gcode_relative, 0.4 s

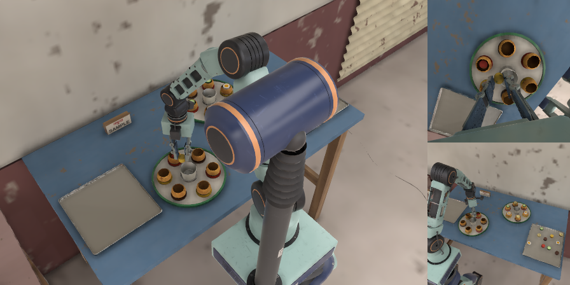R 467 4 102, 0 0 -100, -75 -66 0, 26. Base. Camera -346 497 1217, 52 -41 -75, -63 -78 -1

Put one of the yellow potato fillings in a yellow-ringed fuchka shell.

G91 G1 X9.7 Y63.2 Z-8.6 A0.0 B0.0 C0.0 S25.8
